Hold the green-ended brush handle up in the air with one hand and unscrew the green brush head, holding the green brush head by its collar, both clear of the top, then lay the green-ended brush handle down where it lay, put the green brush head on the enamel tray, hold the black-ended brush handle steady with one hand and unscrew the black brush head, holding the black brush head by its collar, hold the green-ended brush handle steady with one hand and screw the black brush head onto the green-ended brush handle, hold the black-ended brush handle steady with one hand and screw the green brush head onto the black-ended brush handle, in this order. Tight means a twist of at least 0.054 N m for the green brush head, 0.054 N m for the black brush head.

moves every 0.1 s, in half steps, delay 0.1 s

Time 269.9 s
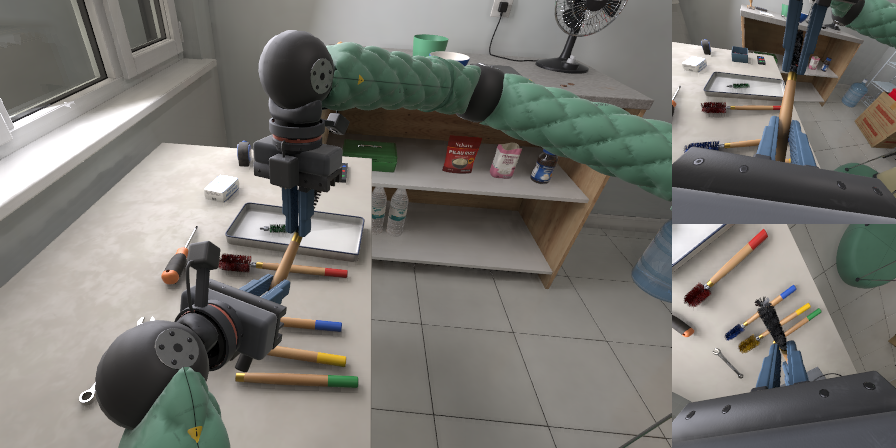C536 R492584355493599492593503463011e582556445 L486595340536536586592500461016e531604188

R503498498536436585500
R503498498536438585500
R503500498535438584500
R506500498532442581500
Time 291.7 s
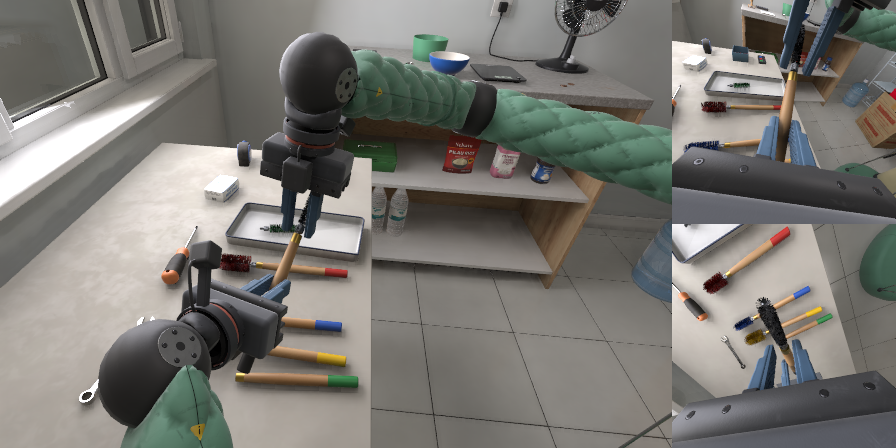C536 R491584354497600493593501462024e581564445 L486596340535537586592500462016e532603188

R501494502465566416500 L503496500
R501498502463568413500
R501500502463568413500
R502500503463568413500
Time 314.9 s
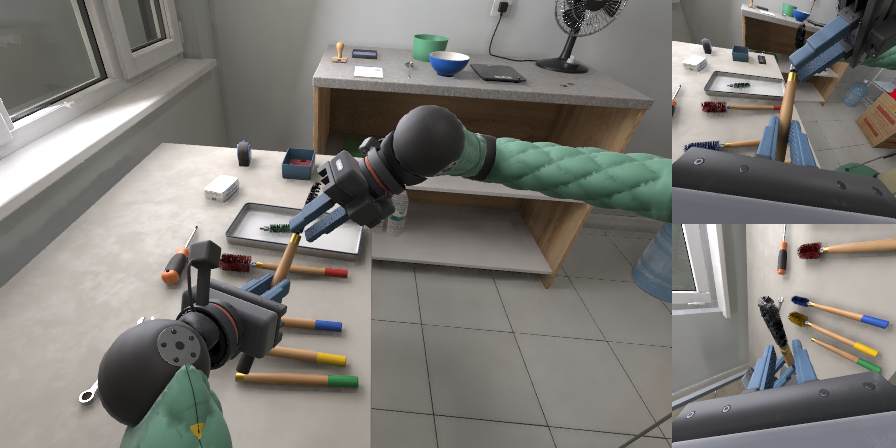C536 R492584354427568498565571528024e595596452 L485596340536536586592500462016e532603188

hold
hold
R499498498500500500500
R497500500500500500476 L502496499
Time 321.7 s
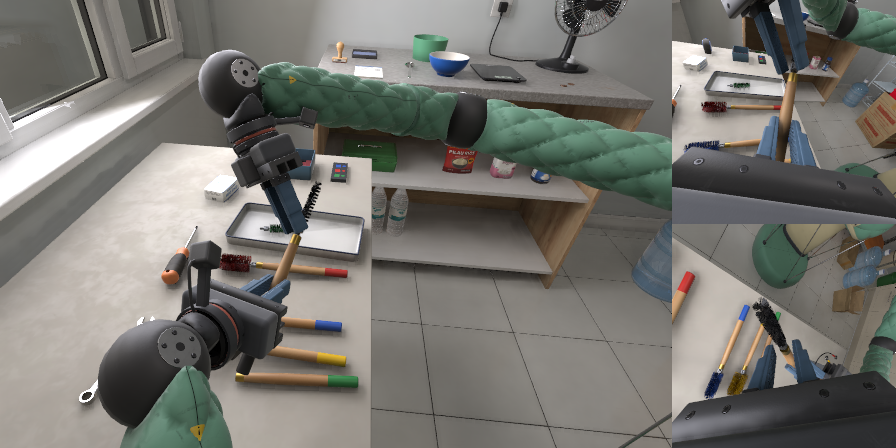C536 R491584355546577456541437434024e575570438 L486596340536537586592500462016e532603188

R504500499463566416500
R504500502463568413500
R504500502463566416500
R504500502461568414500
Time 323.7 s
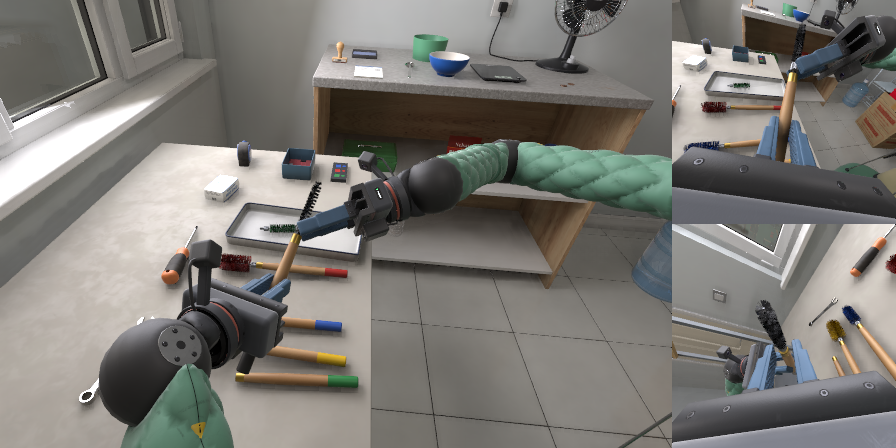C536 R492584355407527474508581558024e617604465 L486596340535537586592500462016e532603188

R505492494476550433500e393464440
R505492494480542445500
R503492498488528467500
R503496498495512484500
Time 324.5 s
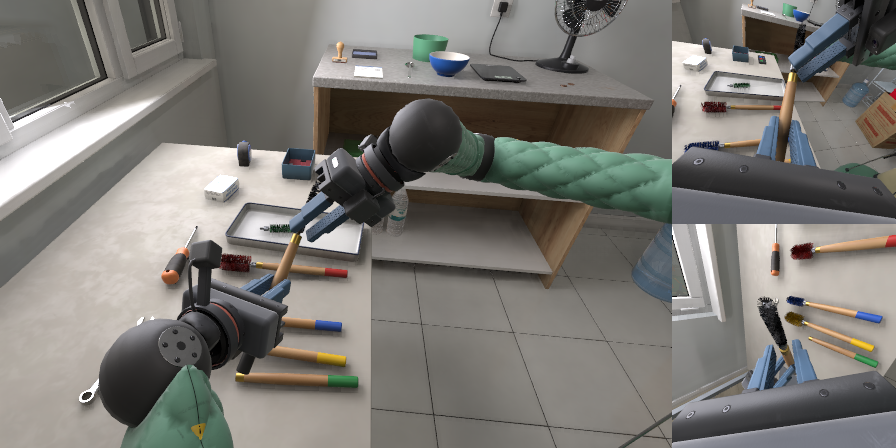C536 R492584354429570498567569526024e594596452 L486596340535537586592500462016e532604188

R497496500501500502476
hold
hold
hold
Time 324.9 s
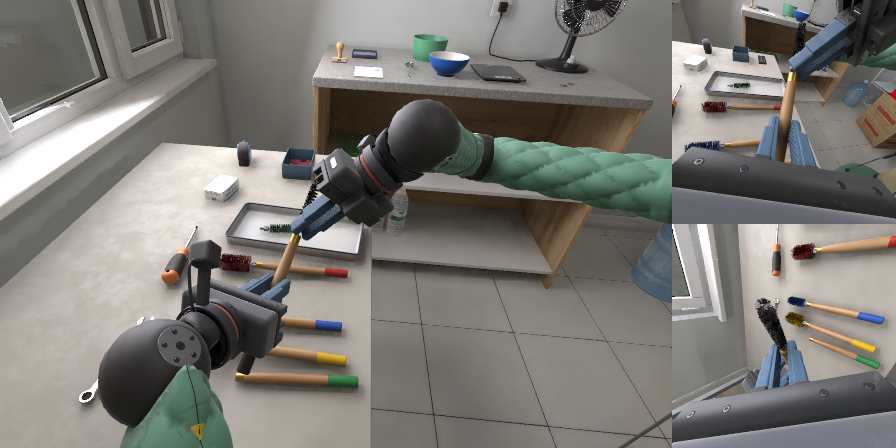C536 R492584354429570498567569527011e593596451 L486596340535537586592500462016e532603188

hold
R502498499506490511500
R502498499511476529500
R501500502520462550500e572534544
R502500503526450565500
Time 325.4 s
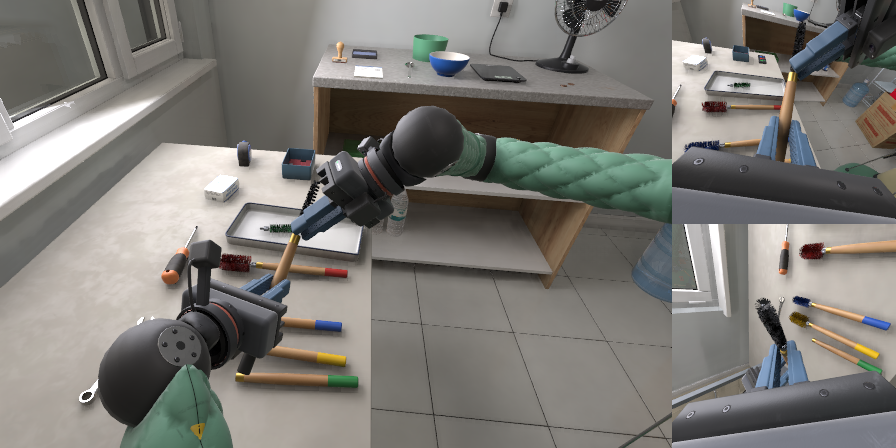C536 R491584354423563495558574534011e597597454 L486596340535537586592500462016e532603188

R504500502529444573500e610544555
R503500500529446573500
R503500500528446571500
R502502499529448570500
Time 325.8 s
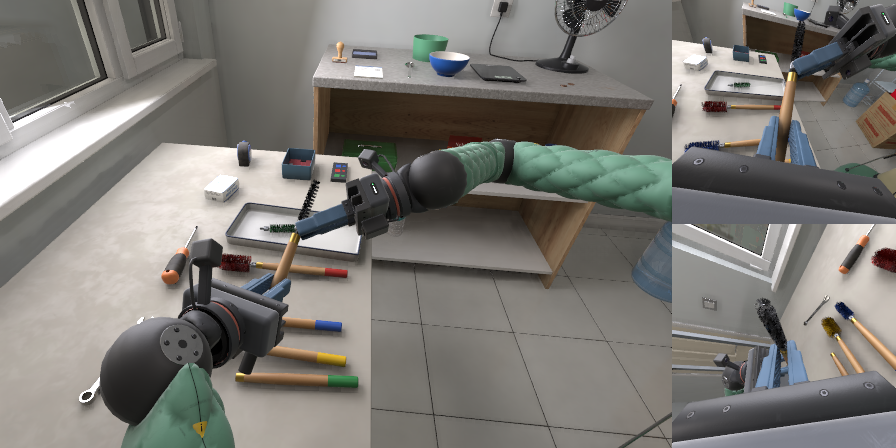C536 R491584355407524472503580560011e617605465 L486596340535537586593500462016e532603188

R502500499529448570500e552540509
R503500498528450569500 L502496496
R502500499525450568500
R502500499527450570500
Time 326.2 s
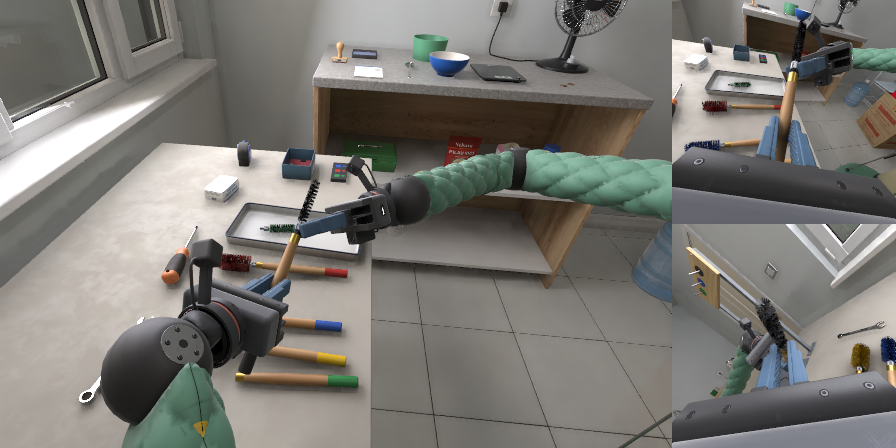C536 R492584355421489440444554563011e630611468 L486596340535537586593500463016e532603188

R502500499529450570500e457504479
R502500499531448572500
R502500499530448575500
R500500497533446578500
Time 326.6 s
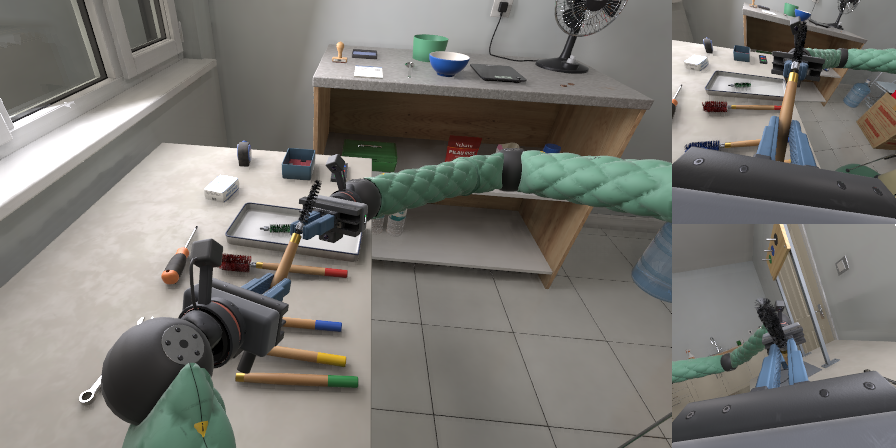C536 R492584355459472413409505541011e623611466 L486596340535537586593500463016e532603188

R500498497535444581500
R500496497537440584500e373458432
R499496496539438586500
R501494494540438588500
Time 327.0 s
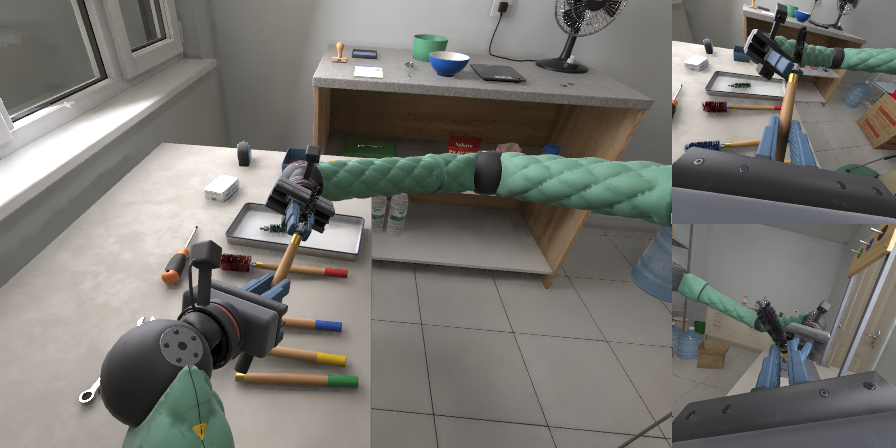C536 R492585356512486402416447497011e603606455 L485596340535536586593500463016e532603188

R501494494539436590500
R502494496538436589500 L504496499
R502494496538436589500
R504494495539436590500e442418456
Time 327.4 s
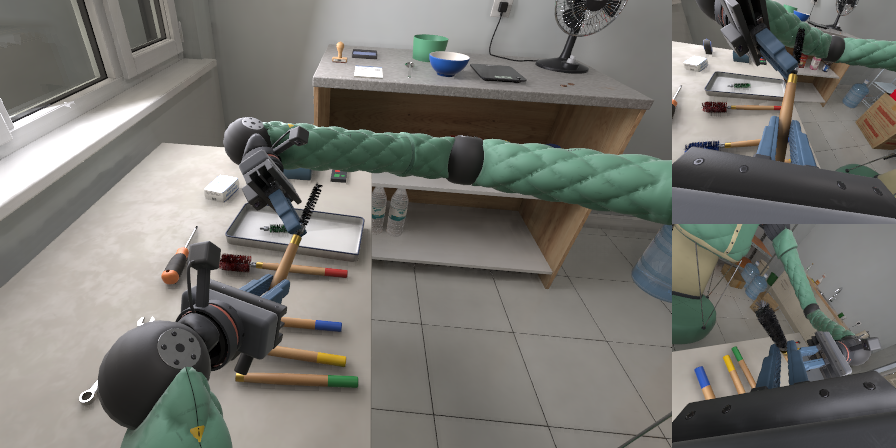C536 R491585356549532419474417451011e582591442 L485596340535536586593500462016e532604188

R503494498539436590500
R503494498539436590500 L504496502
R503494498539434590500
R503496498541434589500
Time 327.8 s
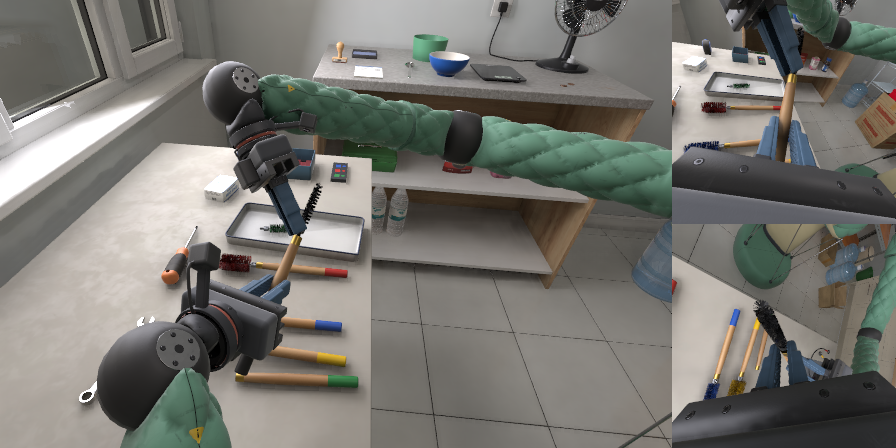C536 R492585355541580456549440436011e576576438 L486596340536536586592500462016e532604188

R503496498540436588500
R502496499538434589500
R502496499537436587500
R503498500537436587500e559502556 Le498506511
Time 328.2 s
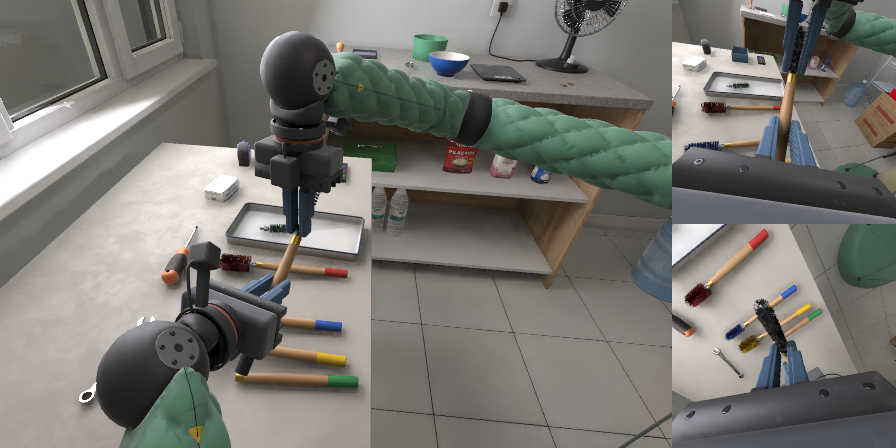C536 R492584355492599492593504464011e581568444 L486596340536536586592500461016e532604188

R504498499538436589500
R503498500538434589500
R503498498536436585500
R504498499529448570500e574566547
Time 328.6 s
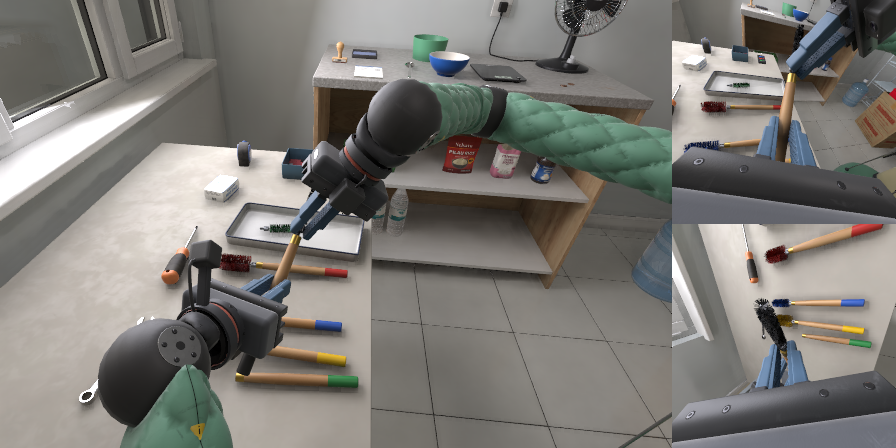C536 R492584355435576499576564515011e595570457 L486596340536537586592500462016e532603188

R504500499521462552500
R502500499510480527500
R500500497504492509500 L499496496
L499496496
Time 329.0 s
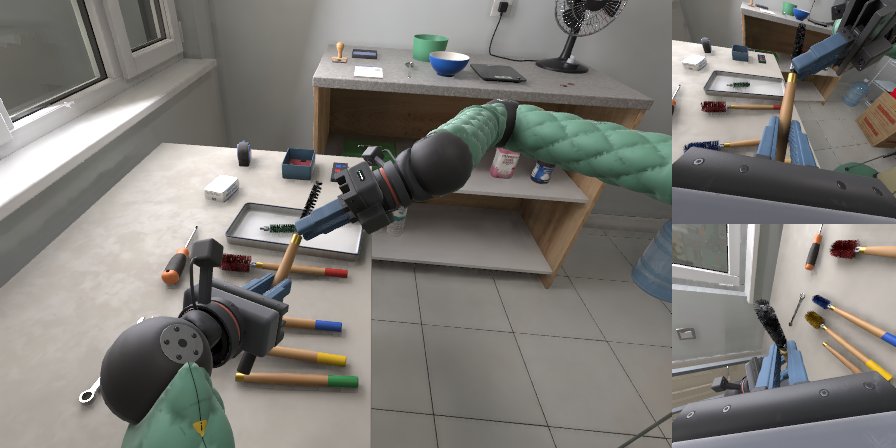C536 R492584355413547487538582543011e608579465 L486596340535537586592500462016e532603188

hold
R502498499499500498513
hold
R503498498500500500500
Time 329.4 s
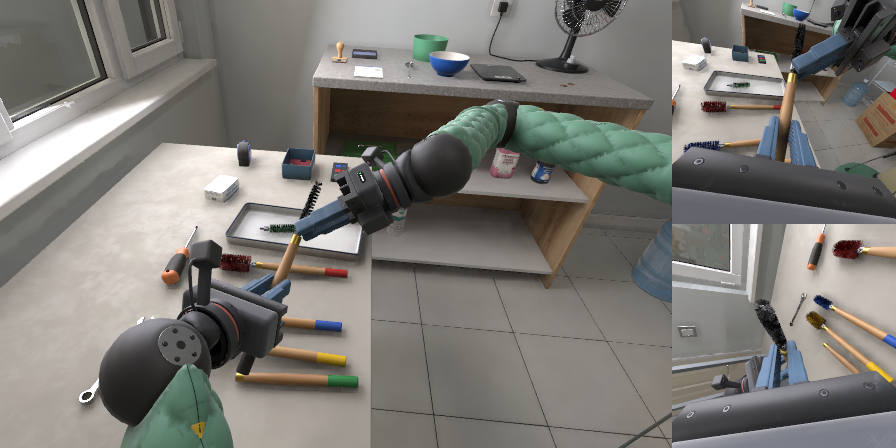C536 R492584355413547487538582543011e608579466 L486596340536537586592500462016e532604188

L502496499
R502496499500502497500
R500494497496512481500
R501492494491526462500
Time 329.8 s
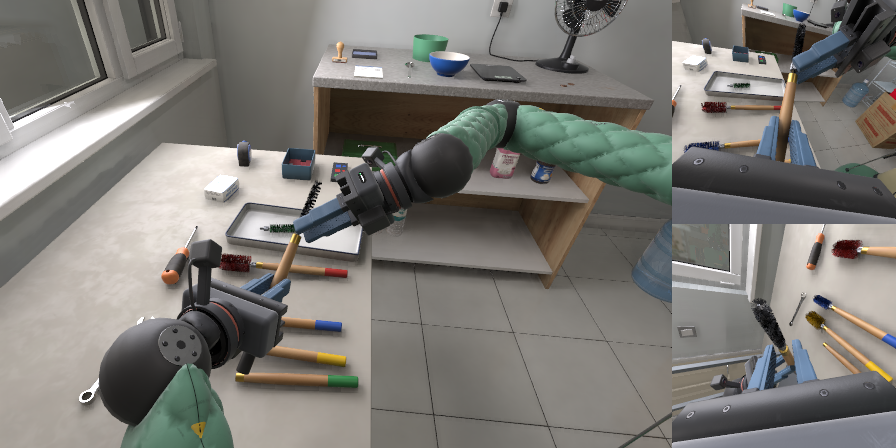C536 R492584355413548487538582543024e608579465 L486596340535537586592500462016e532604188

R500492493481544437500 L502496496
R498494494472560421500
R499494496466566413500
R503496498466568413500
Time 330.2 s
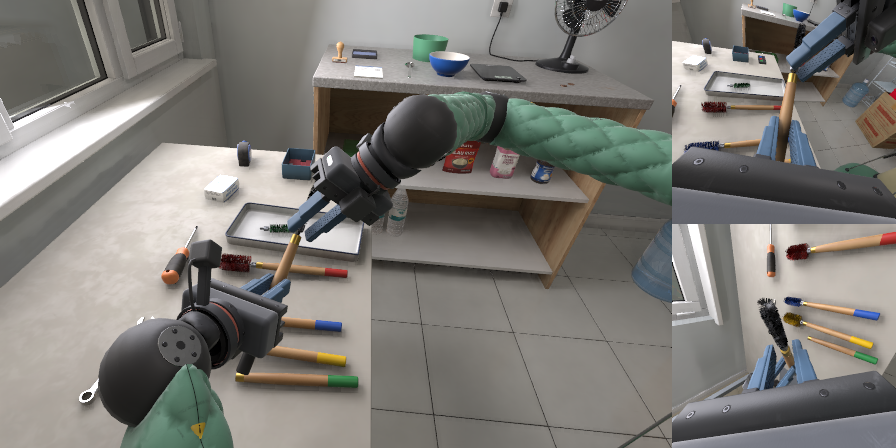C536 R491584355437578501577562517024e593572456 L486596340535537586592500462016e532604188

R503494500464568415500e429468433
R502496499464568415500e449438448 L503496500e498508511
R501492502463570413500e456456453 Le497502512
R501492502463570413500e458504454 Le498502511
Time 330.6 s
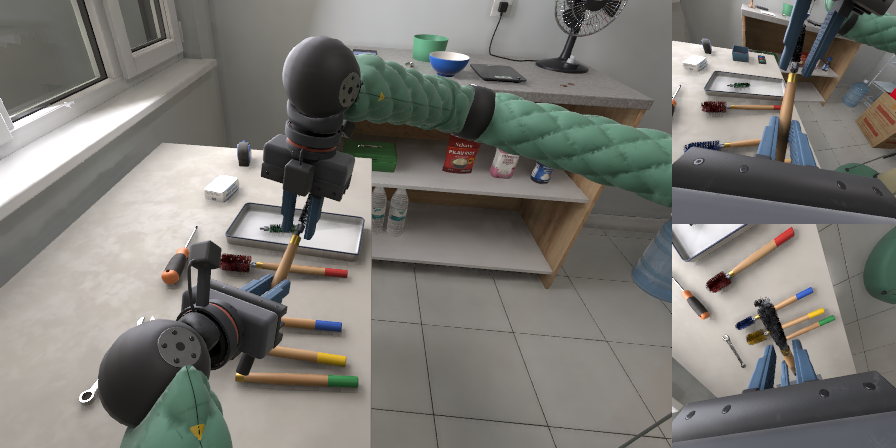C536 R491584355494600495593504464024e580564443 L486596340536537586592500462016e532604188

R501500502464566415500e463544460
R501500502463566413500
R501500502463568413500 L503496500
R503500500463568413500
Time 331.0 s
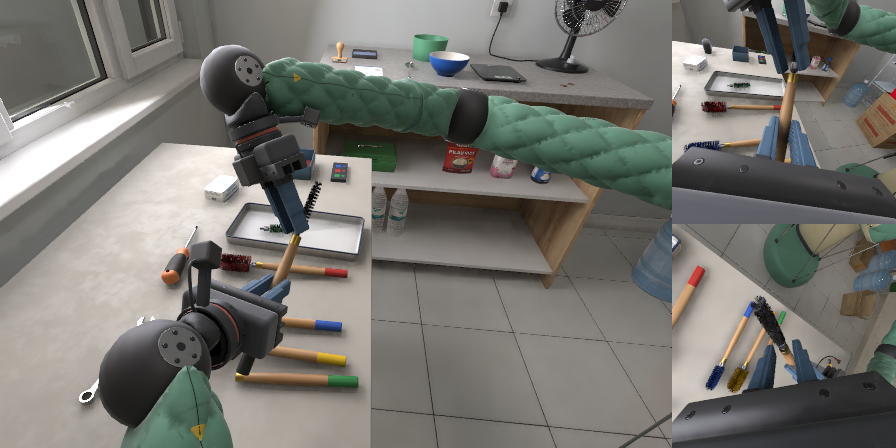C536 R491584355543582461549443434024e575567437 L486596340535537586592500462016e532604188

R506500501463568416500
R506500501464568417500
R504500502463570413500e563584548
R503500500461568414500
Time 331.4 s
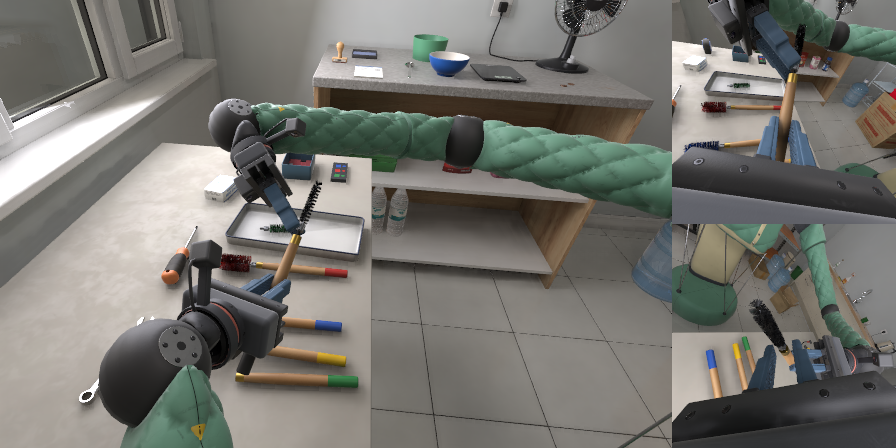C536 R491584355550535421473420447024e581583443 L486596340535537586592500462016e532604188

R503500500461570414500
R504500499463568416500 L502498499
R504498499465566419500
R506500498466566421500e606536556
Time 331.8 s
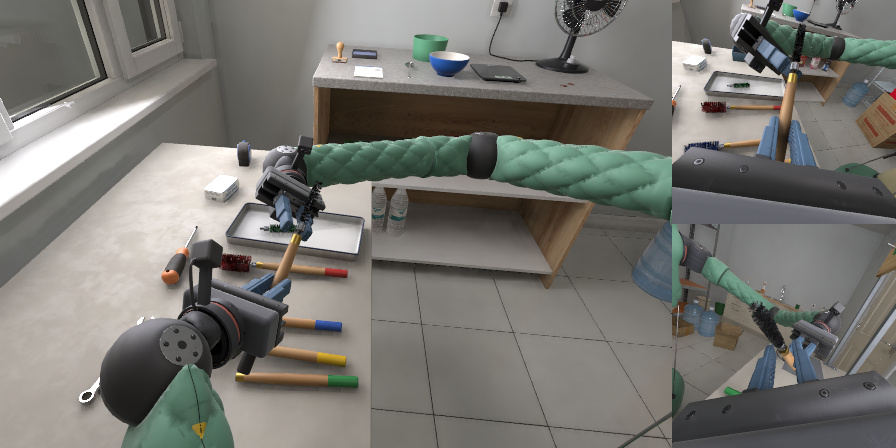C536 R491584355513490401414449494024e601597457 L486596340535537586592500462016e532603188

R506498498469562424500 L500498497
R506498495469558428500e580530531
R504498495471558430500
R505498496473556433500
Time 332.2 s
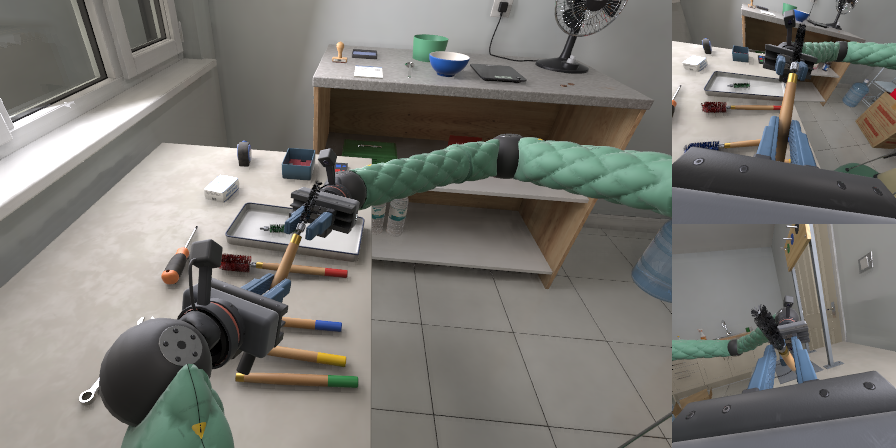C536 R491584355459476412409506540024e622603468 L486596340535537586592500462016e532604188

R506498495473554433500
R506498495472552436500
R505496494475552436500e478522484
R505496494475552436500e455488486
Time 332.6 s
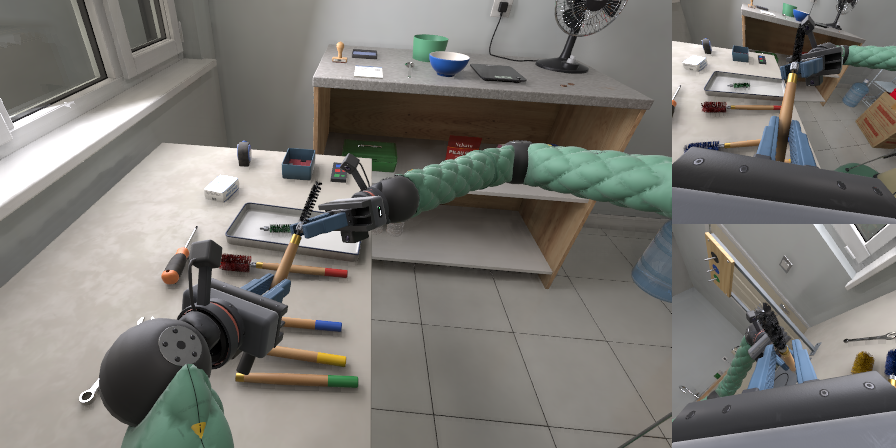C536 R492584355421491439444554564024e630608469 L486596340535537586592500462016e532603188

R504492495475552436500e433472480
R504492495474554435500e415472469
R504494495473554433500e400474455
R504492495472556429500
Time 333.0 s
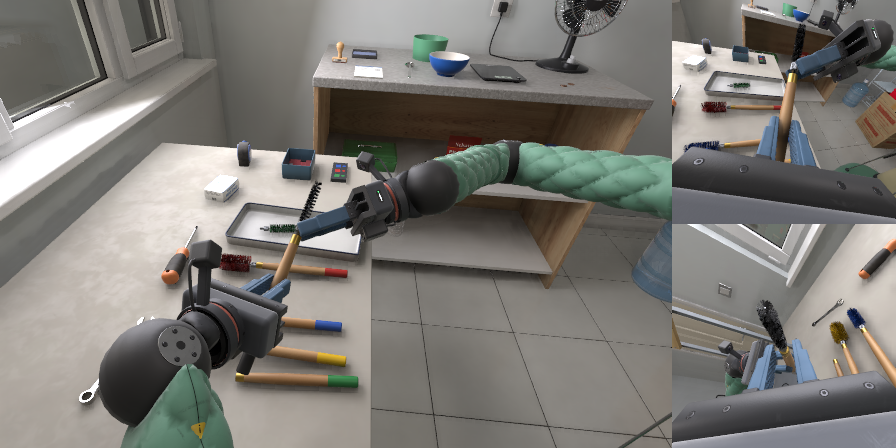C536 R492584355407524470501579561024e618604466 L486596340536537586592500462016e532604188

R504492495472556429500
R504492495479546441500
R504492495485534456500e431478454
R503492498492518476500e461482474
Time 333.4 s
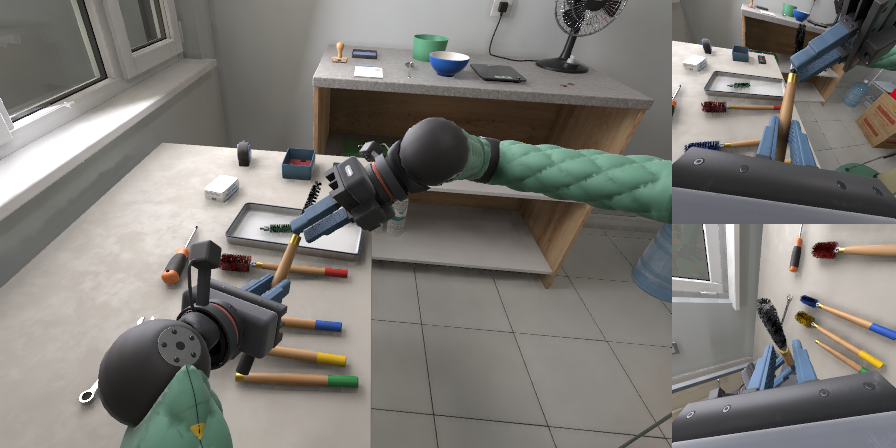C536 R492584355422562495557574534024e598599454 L485596340536537586592500462016e532604188

Re484496489 L503494500
hold
L503496500
hold
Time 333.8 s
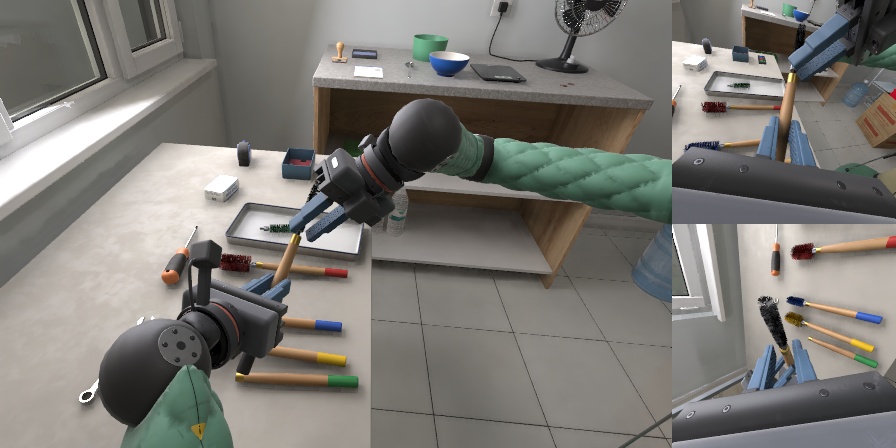C536 R492584354429570498567569527024e593596451 L486596340535537586592500462016e532603188

hold
R502496499 L502496499
R500498500500500500476
hold
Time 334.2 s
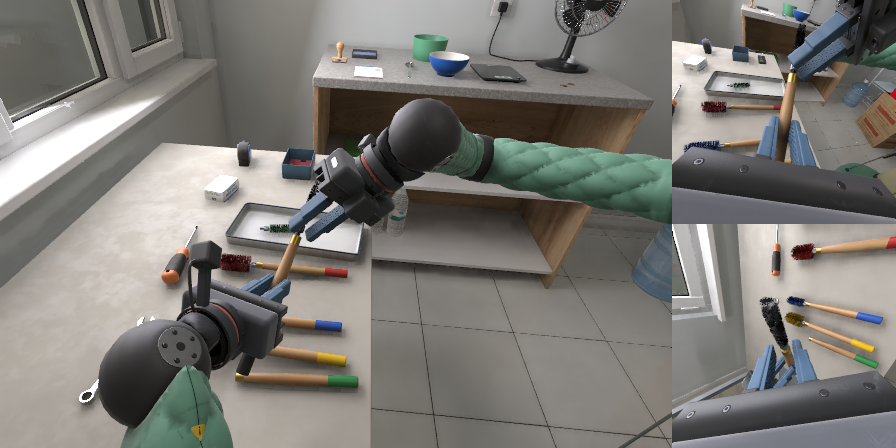C536 R492584354429570498567569527024e593596451 L486596340535537586592500462016e532604188

hold
hold
hold
R502496499505490514500
R502498499511476532500
